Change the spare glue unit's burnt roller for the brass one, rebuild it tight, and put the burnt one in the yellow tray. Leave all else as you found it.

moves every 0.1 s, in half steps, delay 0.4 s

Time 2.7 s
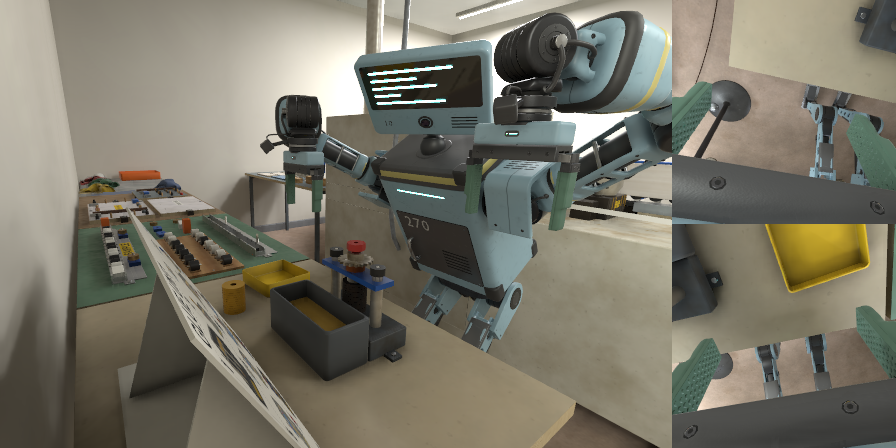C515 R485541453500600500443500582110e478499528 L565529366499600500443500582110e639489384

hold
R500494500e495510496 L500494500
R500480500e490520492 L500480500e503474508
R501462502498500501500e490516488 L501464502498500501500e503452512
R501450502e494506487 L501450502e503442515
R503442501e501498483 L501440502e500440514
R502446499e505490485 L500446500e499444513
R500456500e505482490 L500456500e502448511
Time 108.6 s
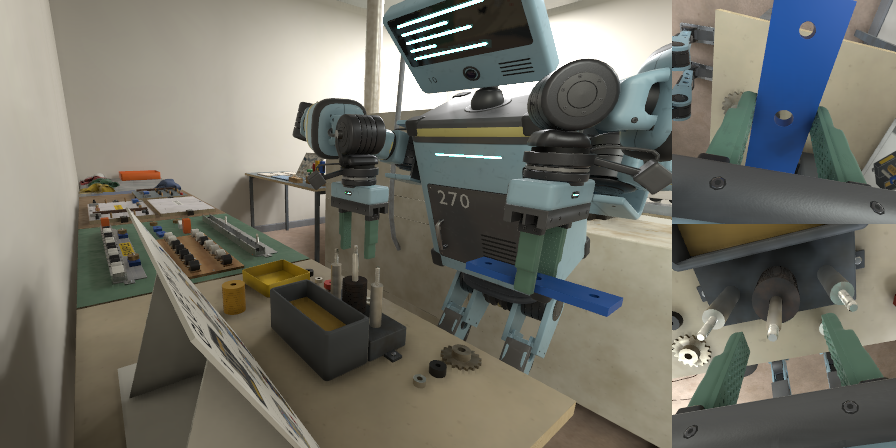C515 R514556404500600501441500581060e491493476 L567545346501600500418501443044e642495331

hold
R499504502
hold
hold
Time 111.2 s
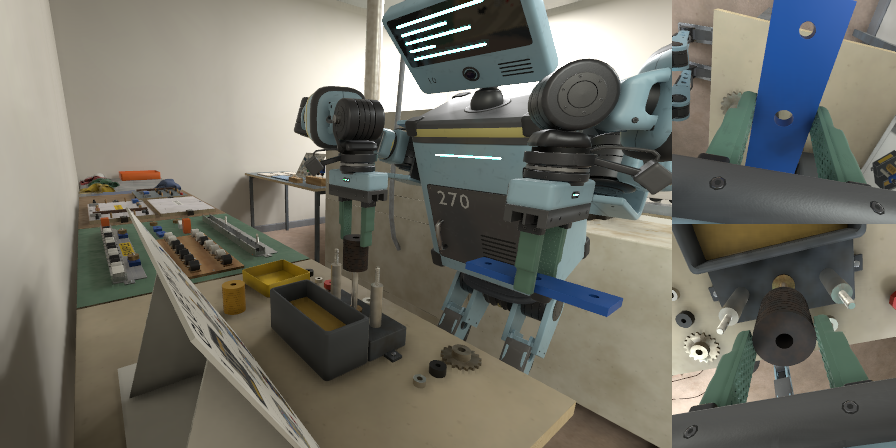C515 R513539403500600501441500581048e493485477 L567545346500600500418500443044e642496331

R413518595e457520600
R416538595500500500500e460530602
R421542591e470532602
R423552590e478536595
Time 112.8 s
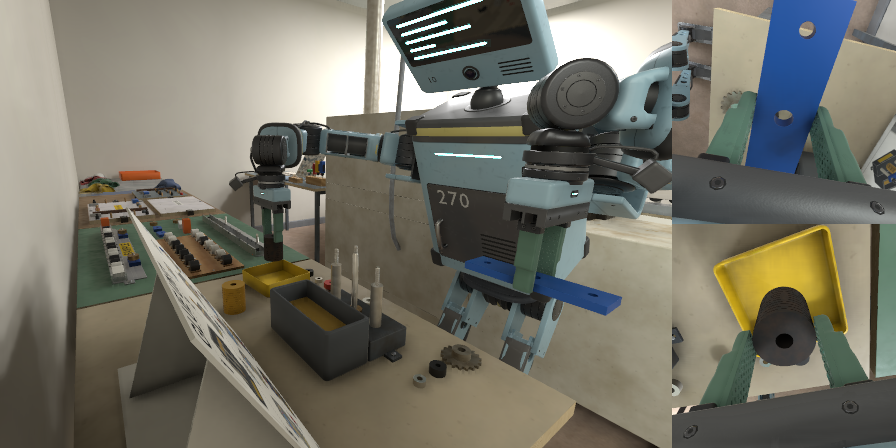C515 R465565458500600500441500581048e482502532 L567545347500600500418500443044e642495331

hold
R503496500
hold
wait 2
R502510501
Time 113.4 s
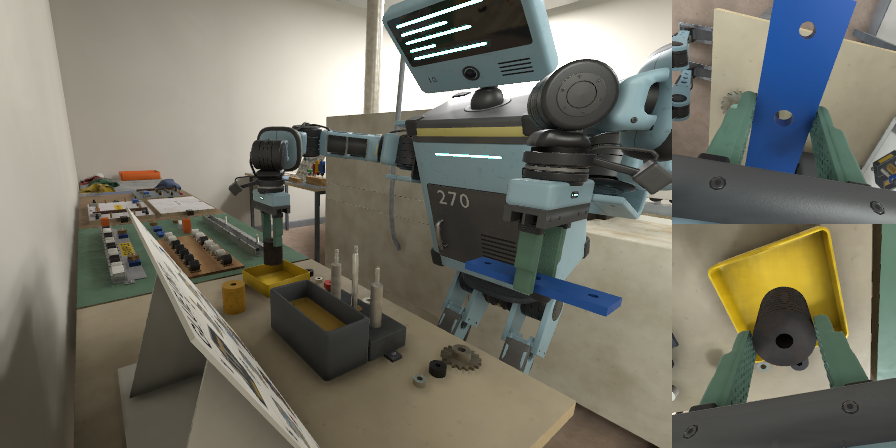C515 R465566458500600500441500581048e482502532 L567545347500600500418500443044e642495331

R500526500
R502540501
R500542500
R502542501
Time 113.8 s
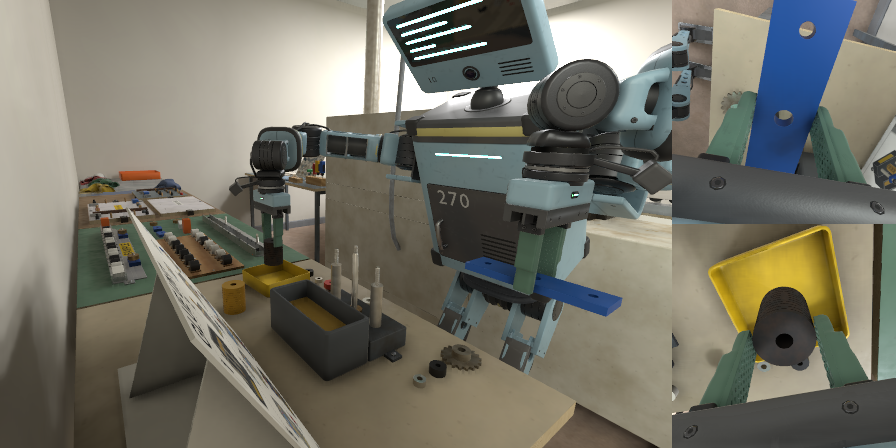C515 R465567458500600500441500581048e482503532 L567545347500600500418500443044e642495331

R503532500
R501516498
R500502500
hold
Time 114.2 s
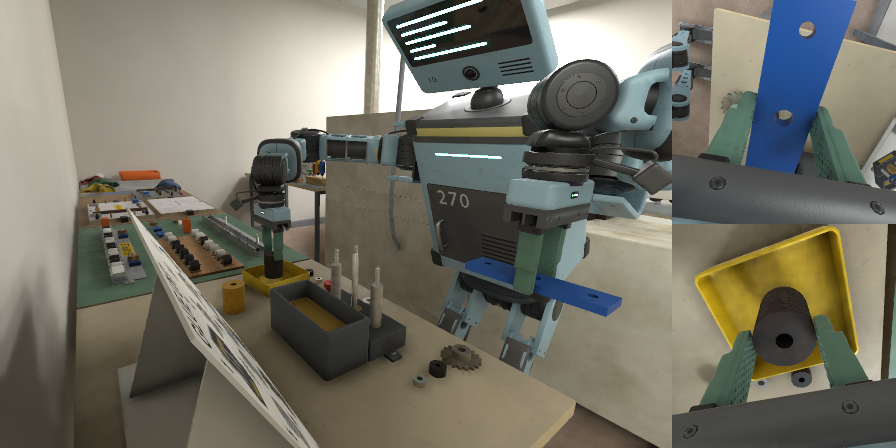C515 R465578458500600500441500581048e481507531 L567545347500600500418500443044e642495331

hold
R500494500
hold
hold
hold
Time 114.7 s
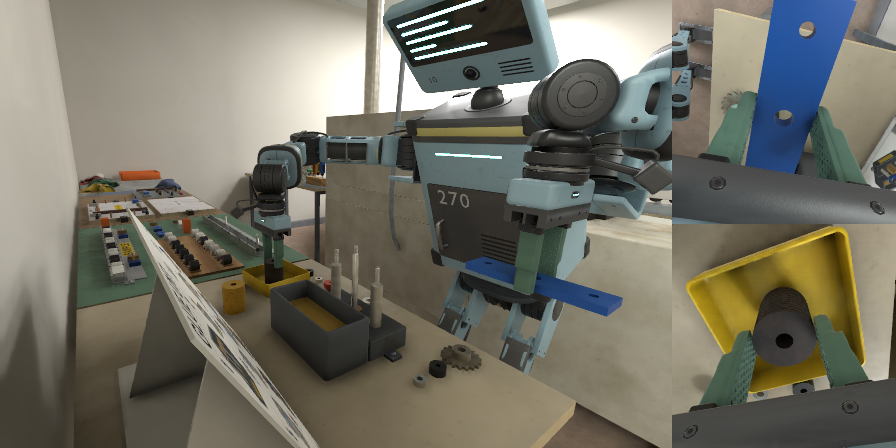C515 R465580458500600500441500581048e481509531 L567545346500600500418500443044e642495331

R502500501500500500512
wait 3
R500496500
R500484500
R495476486
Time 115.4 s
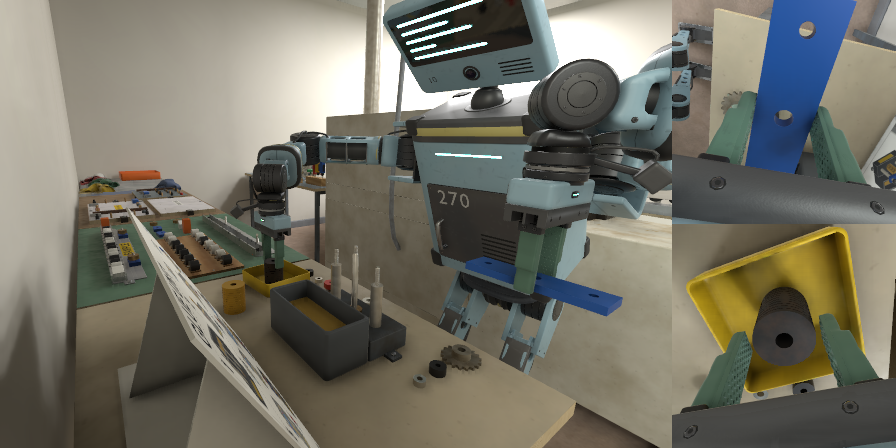C515 R465580458500600500441500581060e481509531 L567545347500600500418500443044e642495331

R476480451
R459486416
R454488397500500500500
R453486394e503496384
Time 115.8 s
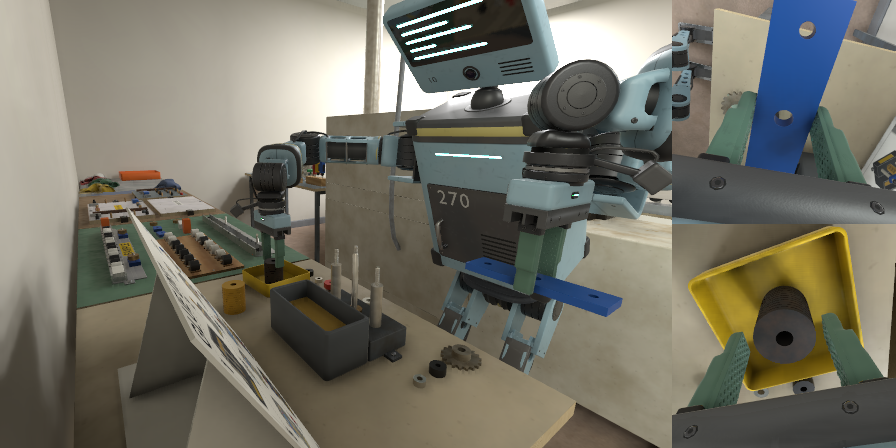C515 R465577457500600500441500581060e481508530 L567545347500600500418500443044e642495331

R455488398e511498382
R457490412e519504392
R470502436
R481502461
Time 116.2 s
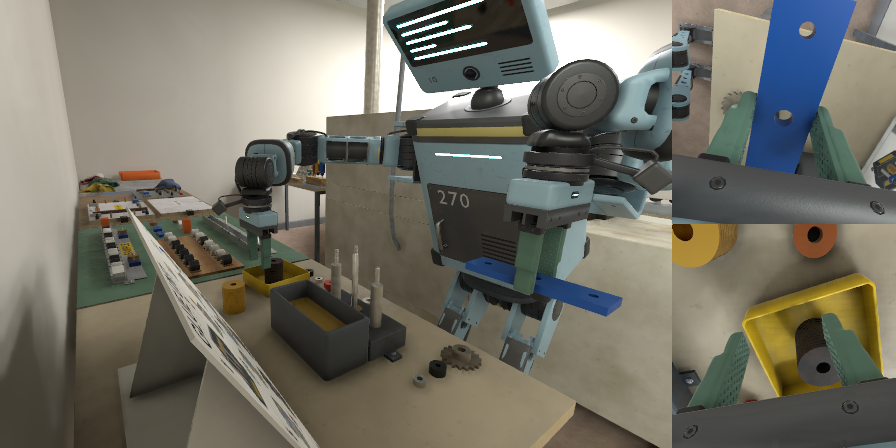C515 R457574439501600500441500581060e480508508 L567545346500600500418500443044e642495331

R492506484
hold
R499498502
hold
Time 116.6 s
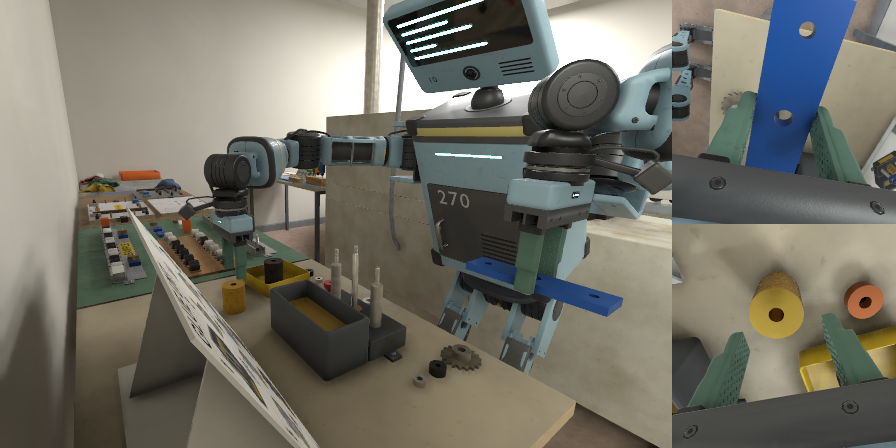C515 R449573423501600500441500581060e484509490 L567545346500600500418500443044e642495331

hold
hold
R499500502
R497500500
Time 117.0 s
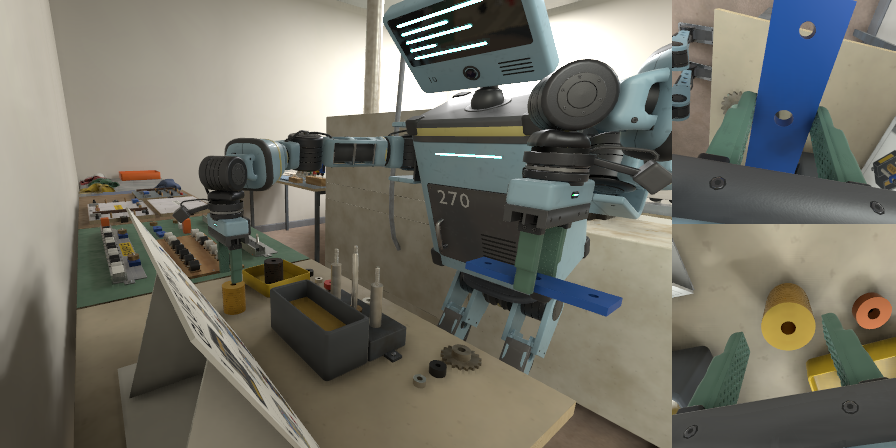C515 R448573422500600500441500581060e484510489 L567545347500600500418500443044e642495331

hold
R500500500
hold
hold
R504510505
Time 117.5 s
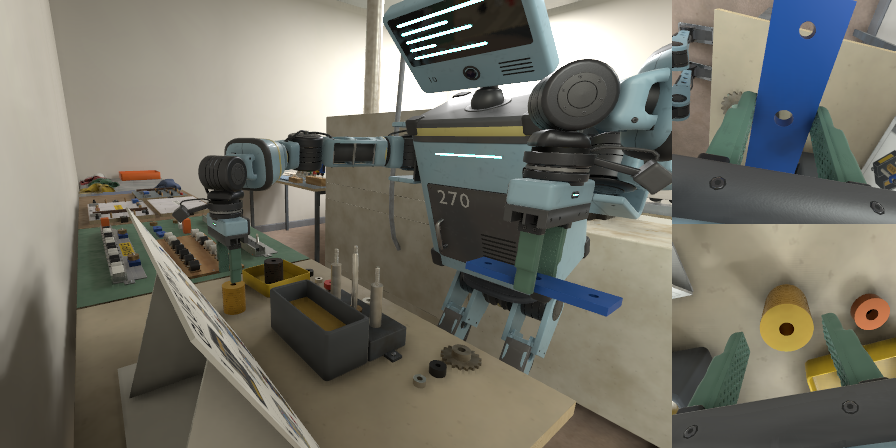C515 R448573422500600500441500581060e484510489 L567545346500600500418500443044e642495331

R507524510
R507534510
R505534504
R503524500
hold
R500500500
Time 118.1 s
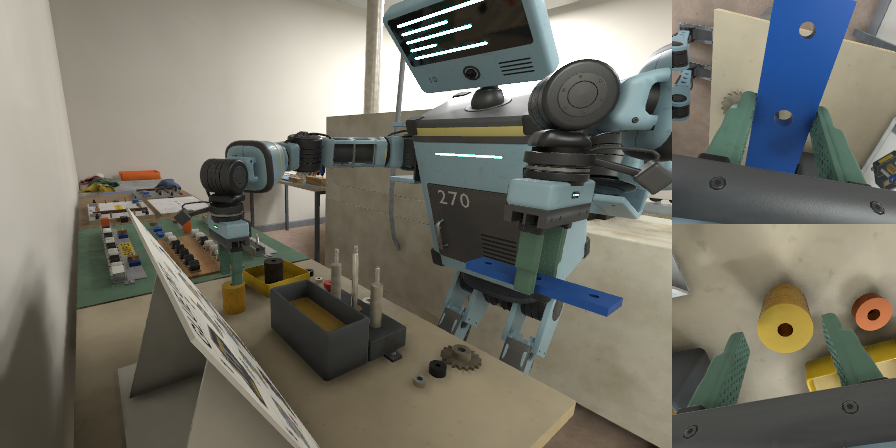C515 R449577423500600500441500581060e483512491 L567545347500600500418500443044e642495331

hold
R500500500500500500477
hold
hold
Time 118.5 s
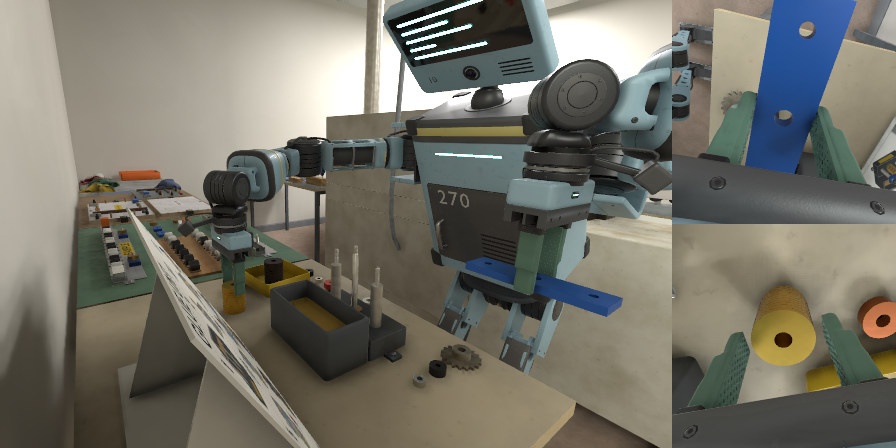C515 R449581423500600500441500581060e484513491 L567545347500600500418500443044e642495331

hold
hold
R499494502
R502488501
R524460495
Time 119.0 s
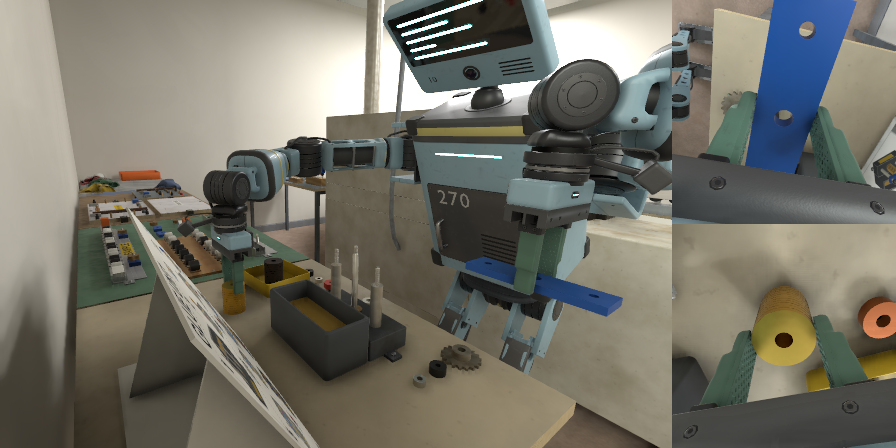C515 R449581423500600500441500581047e484513490 L567545347500600500418500443044e642495331

R552426483e496454512
R574408477e499440509
R586404476
R592406473
R593412471
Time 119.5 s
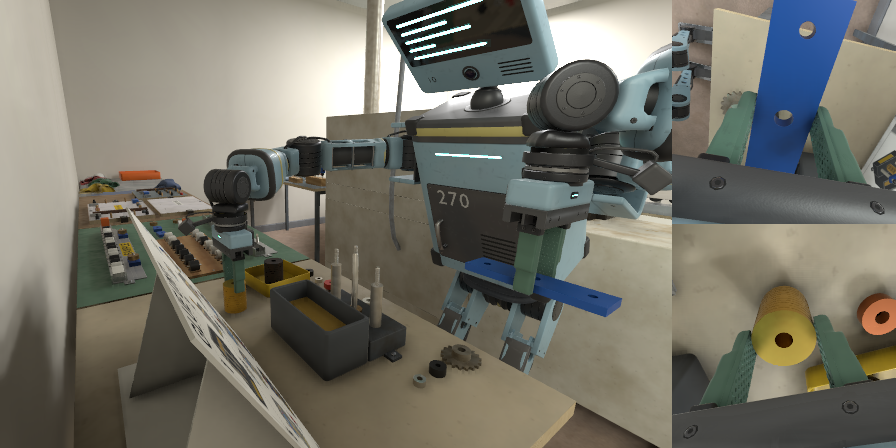C515 R454574421500600500441500581047e483509492 L567545347500600500418500443044e642495331

R596416470
R598418470
R600424471e520456470
R603428471e523454468
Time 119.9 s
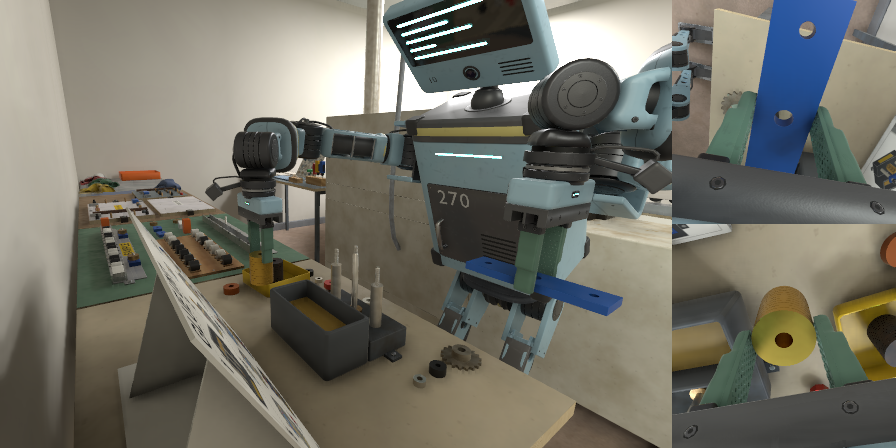C515 R473556416500600500441500581047e484499492 L567545346500600500418500443044e642495331

R604438469e527458463
R601452470e530464455
R582470475
R558490485
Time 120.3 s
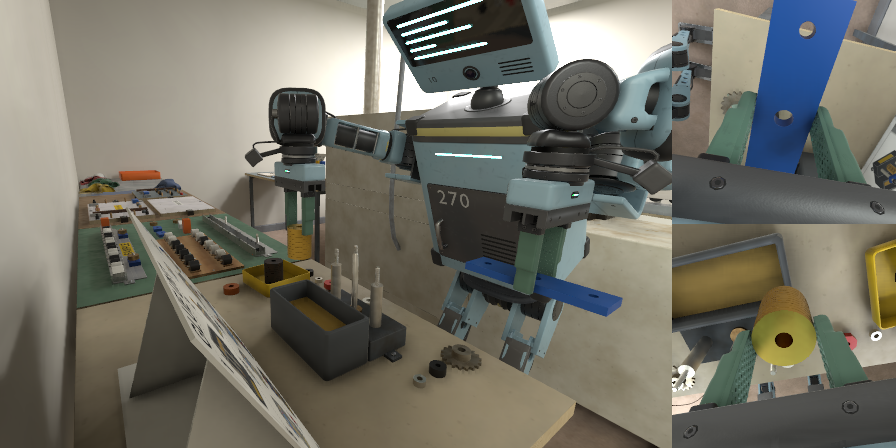C515 R494540409500600500441500581047e488489486 L567545346500600500418500443044e642495331

R530498492
hold
hold
hold
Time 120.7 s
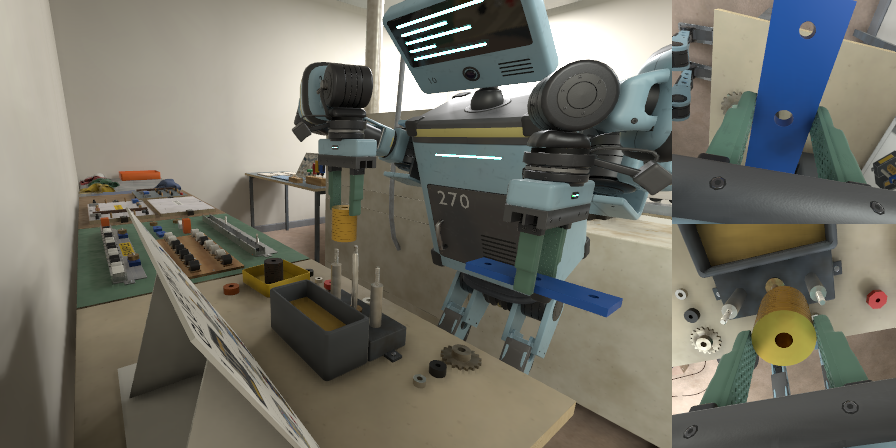C515 R512534404500600500441500581047e493484478 L567545346500600500418500443044e642495331

R500502500
R500508500
R502512501
R502514501
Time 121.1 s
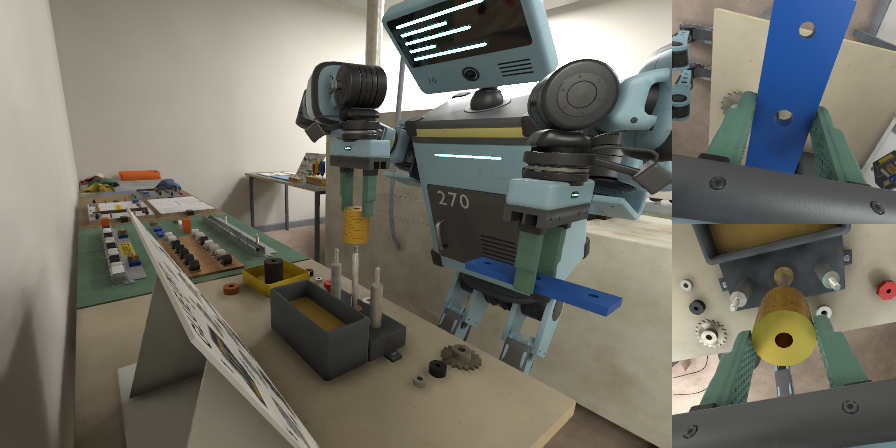C515 R513534403500600500441500581047e493485477 L567545346500600500418500443044e642495331

R502532501
R500552500
R500572500e492534497
R499580502e494536495
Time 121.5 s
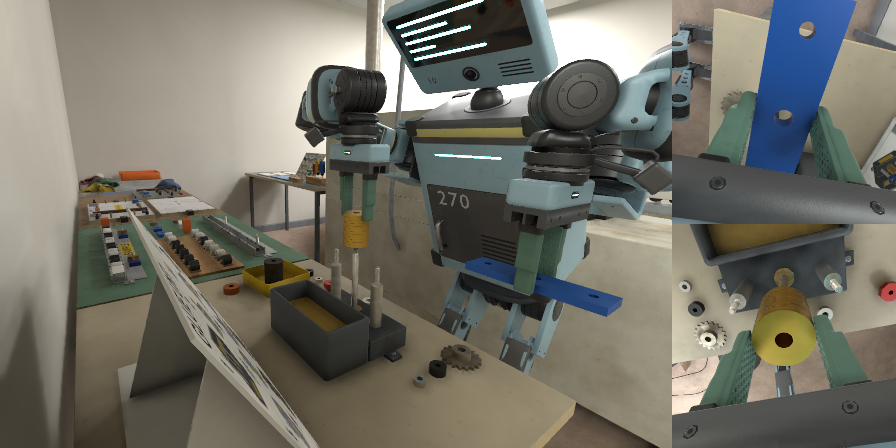C515 R513538403500600500441500581047e493486477 L567545346500600500418500443044e642495331

R502584501e495540494
R502582501e496544492
R502564501e497536493
R502542501e498520499
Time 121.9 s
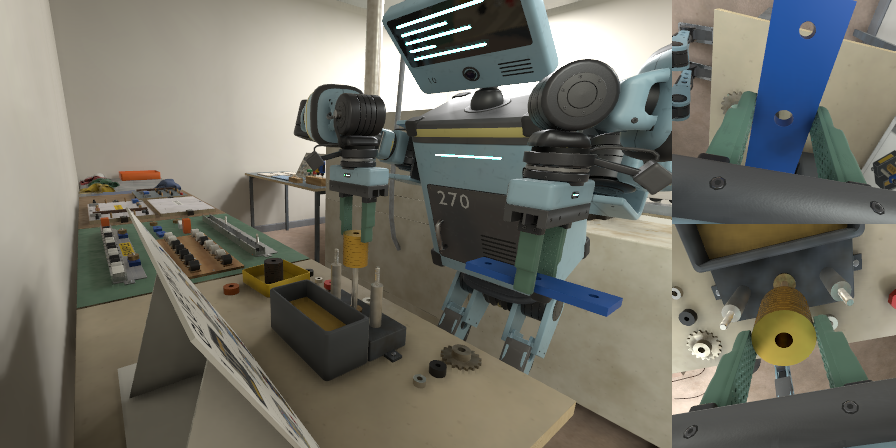C515 R513553403500600500441500581047e491494476 L567545346500600500418500443044e642495331

R502520501e501510496
Re501502498
hold
hold
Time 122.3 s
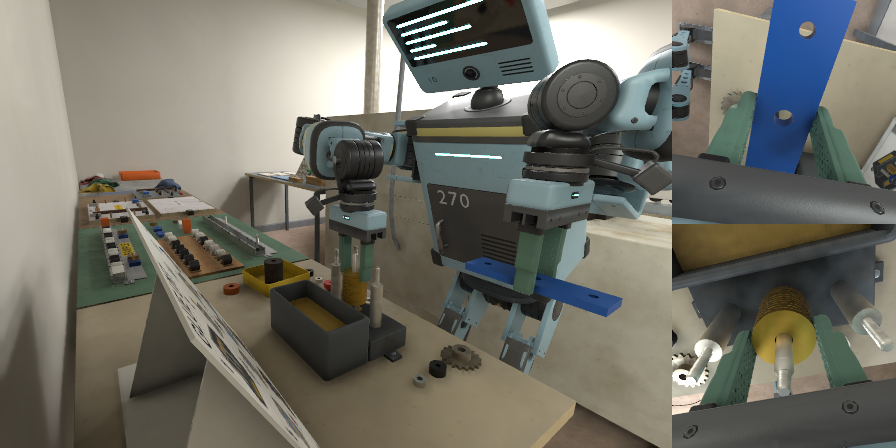C515 R513567403500600500441500581047e490502475 L567545346500600500418500443044e642495331

R499500502500500500512
hold
hold
hold
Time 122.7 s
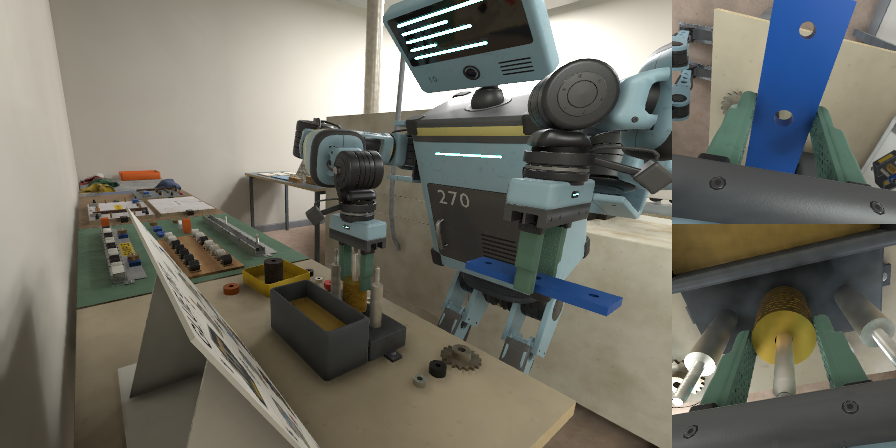C515 R514569403500600500441500581047e490502475 L567545346500600500418500443044e642495331

R502496501
R502468501
R500436500
R500406500e504448508
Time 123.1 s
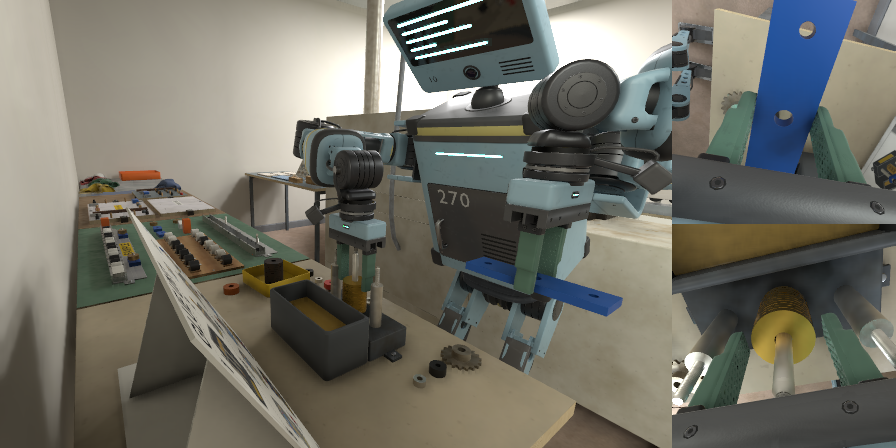C515 R513569403500600500441500581059e490502475 L567545347500600500418500443044e642495331

R503404507500500500482e505446511
R514466532e492476524
R523544561
R528594577
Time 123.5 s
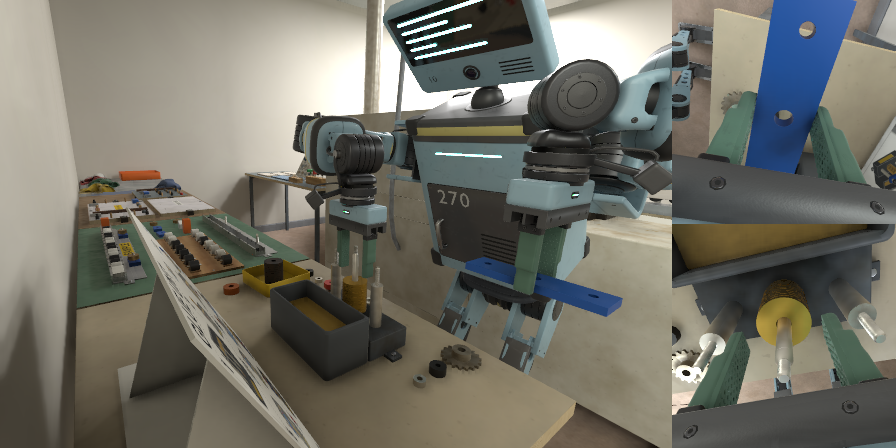C515 R514557403500600500441500581059e491496476 L567545347500600500418500443044e642495331

R530604578
R530606574e480548538
R528602567e486544529
R521580550
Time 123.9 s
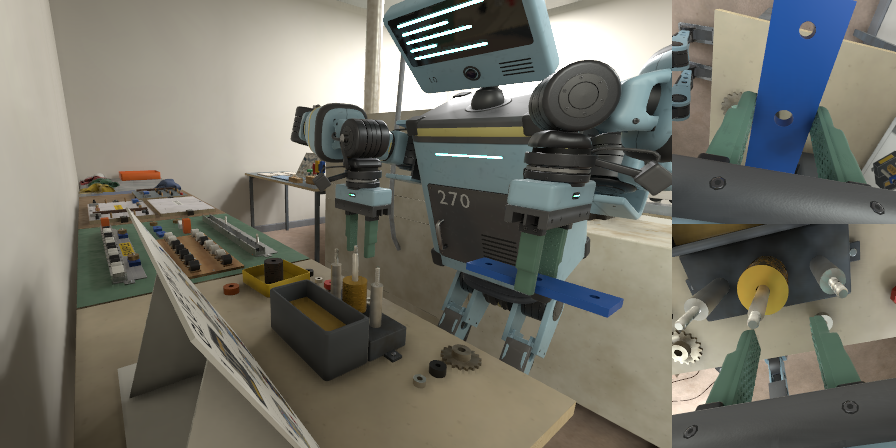C515 R519564416500600499441500581041e487497484 L567545347500600500418500443044e642495331

R512554531
R505524514
R502508504
hold
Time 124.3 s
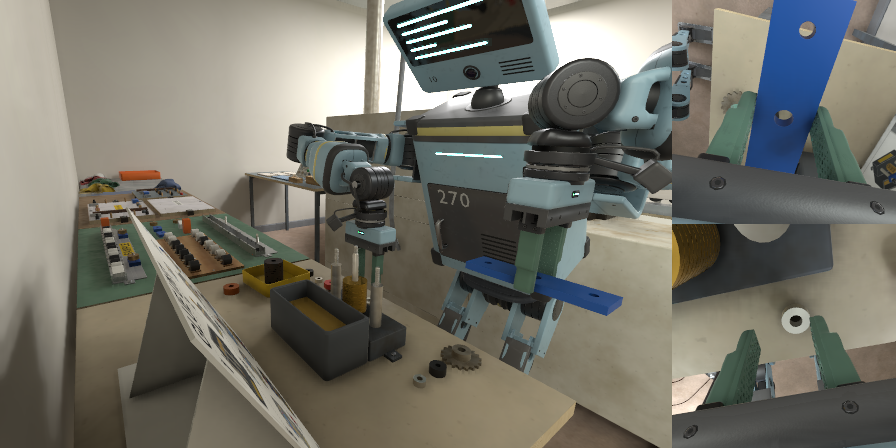C515 R524583428500600500441500581041e484506490 L567545347500600500418500443044e642495331

hold
R500514500
R500526500
R500534500
R498532499
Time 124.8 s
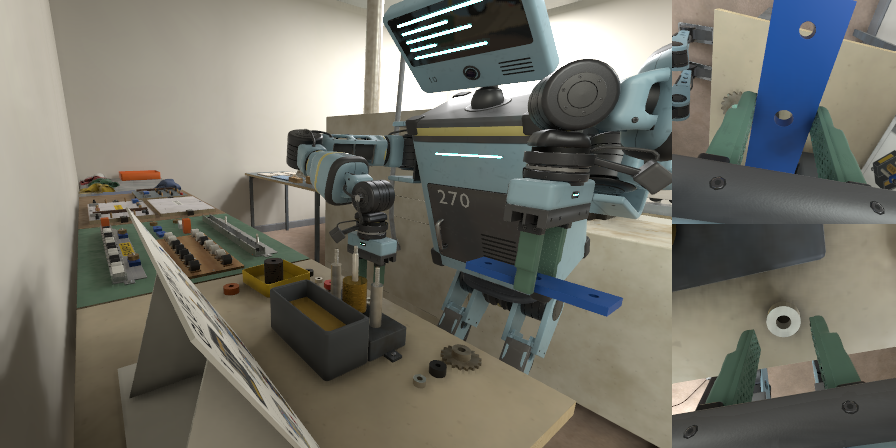C515 R524585429500600500441500581041e483508491 L567545347500600500418500443044e642495331

R500520500
hold
hold
hold
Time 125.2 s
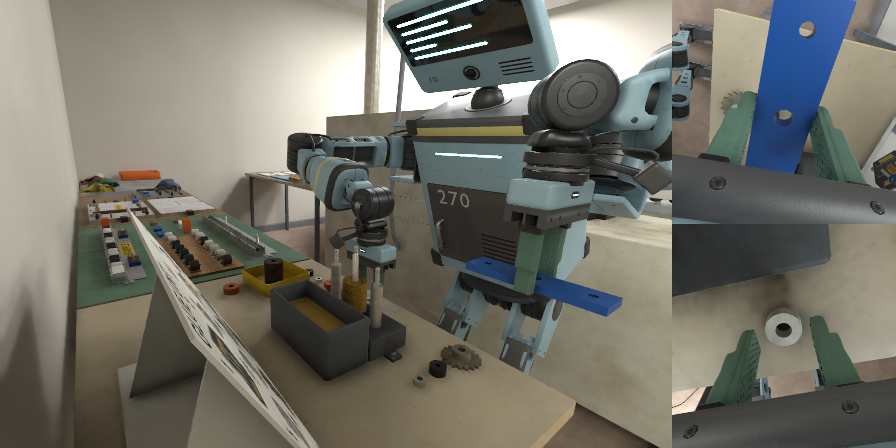C515 R524591429500600500441500581041e484513490 L567545347500600500418500443044e642495331

R500500500500500500480
hold
hold
hold
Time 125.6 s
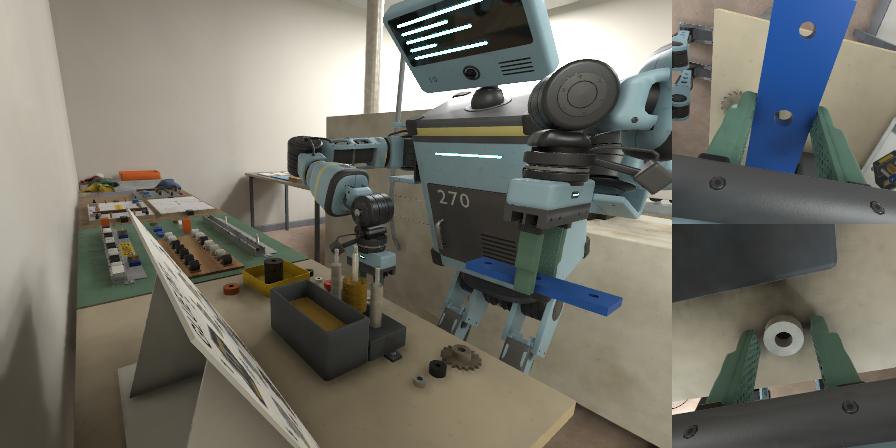C515 R524593429500600500441500581041e484513490 L567545347500600500418500443044e642495331

R498486499
R497464493500500500492
R495436486e501458496
R491410479e504444495
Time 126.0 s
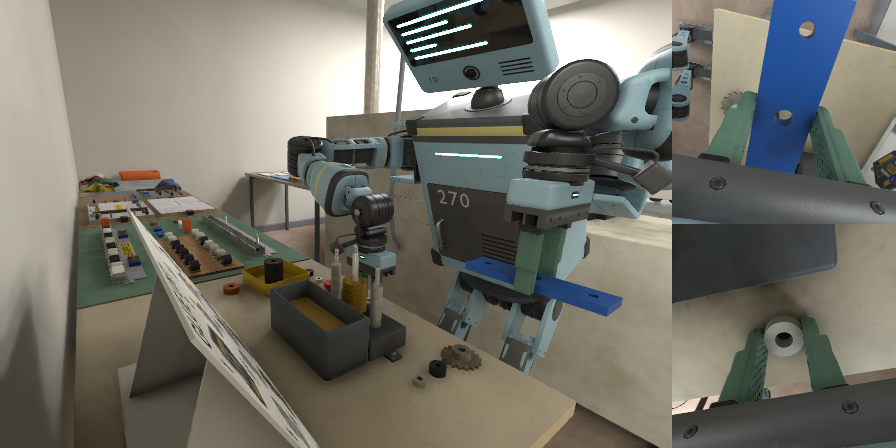C515 R524593429500600500441500581029e484513490 L567545347500600500418500443044e642495331

R490392470e505438496
R484388464
R483394458
R479396450
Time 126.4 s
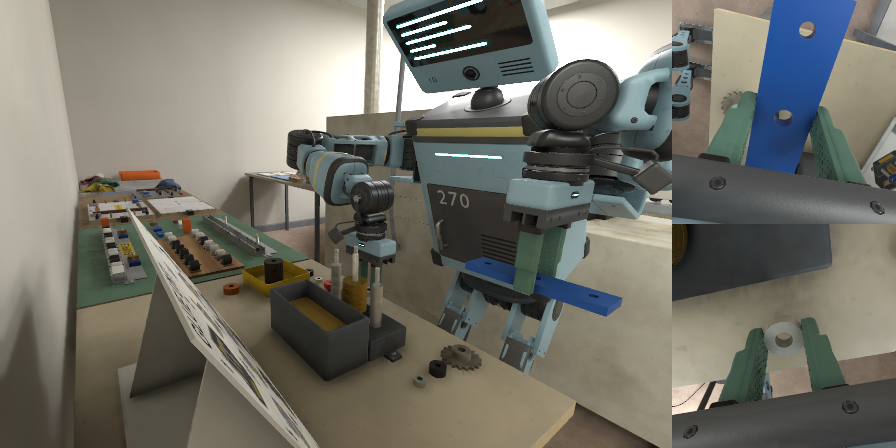C515 R523580426500600500441500581029e484505490 L567545347500600500418500443044e642495331

R478408442
R474422434
R476450438e525476459
R482484453
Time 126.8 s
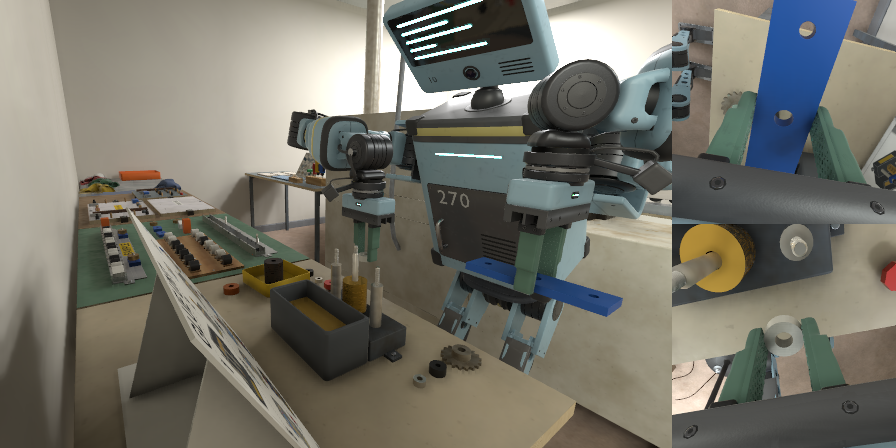C515 R519556417500600500441500581029e486494486 L567545347500600500418500443044e642495331

R490504473
R495506489
hold
hold
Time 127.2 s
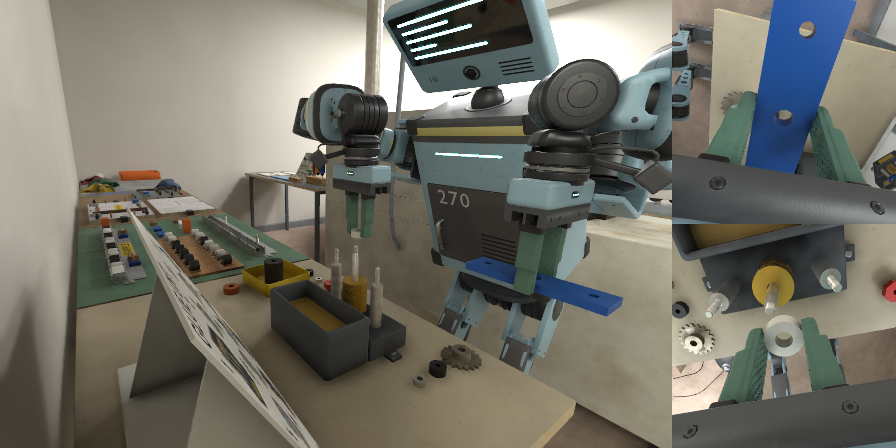C515 R514545405500600500441500581029e491489478 L567545346500600500418500443044e642495331

hold
hold
R499508502
R500516500
R500518500
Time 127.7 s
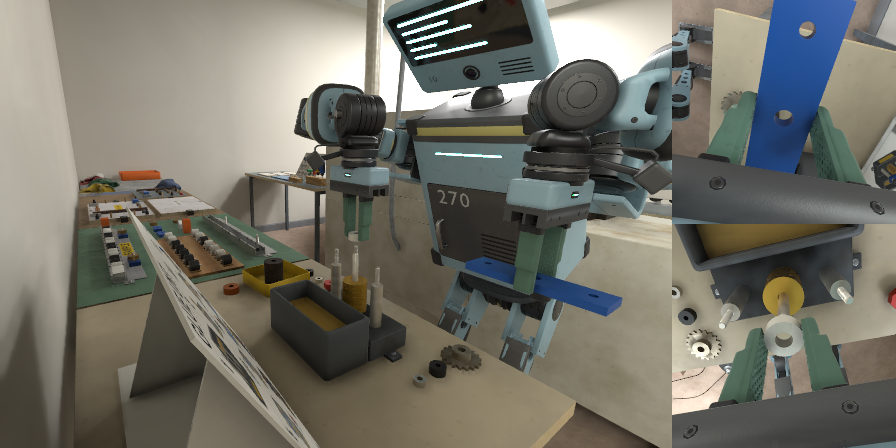C515 R514546403500600500441500581029e492490477 L567545347500600500418500443044e642495331

R500518500
R500530500
R500544500
R500556500
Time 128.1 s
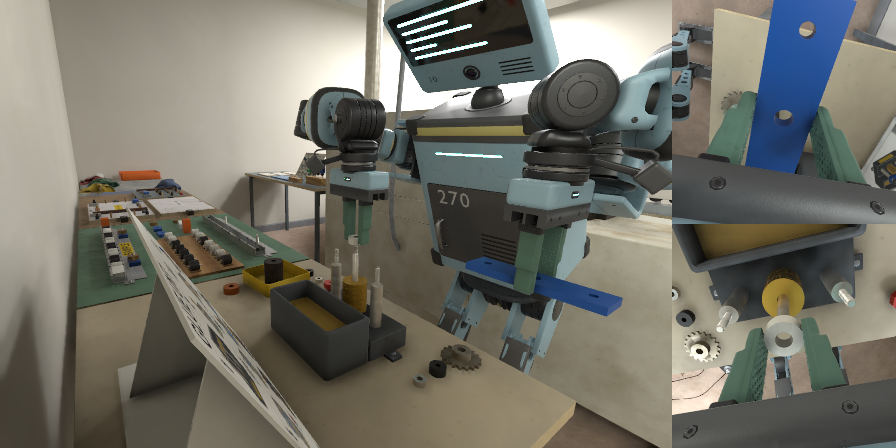C515 R514549403500600500441500581029e491491477 L567545347500600500418500443044e642495331

R500562500e497528493
R500554500e498522496
R500536500
R500516500
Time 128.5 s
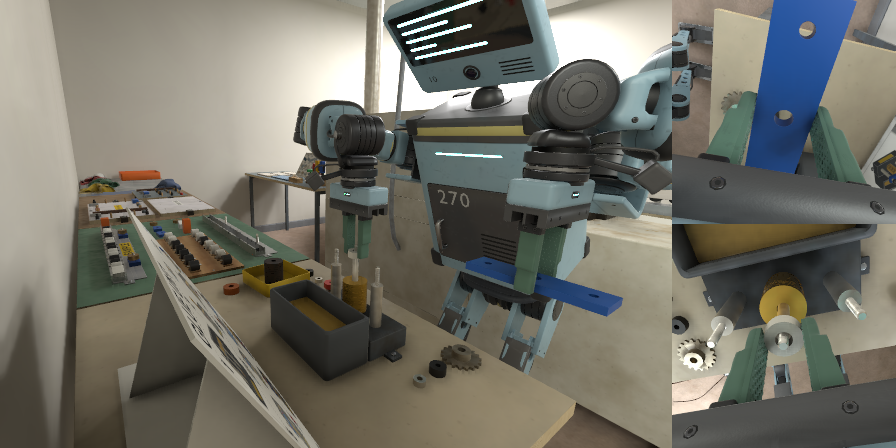C515 R514559403500600500441500581029e491496476 L567545347500600500418500443044e642495331

hold
R502500501
hold
R499500502500500500513
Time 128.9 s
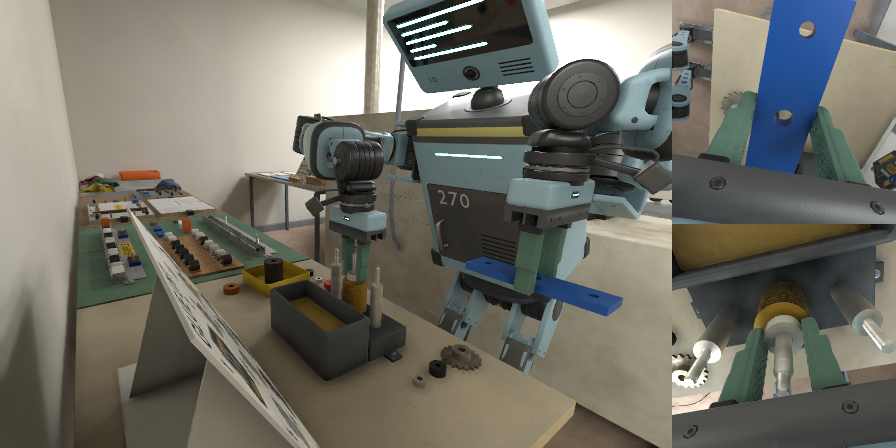C515 R514566403500600500441500581029e490500476 L567545347500600500418500443044e642495331

hold
hold
hold
R500494500
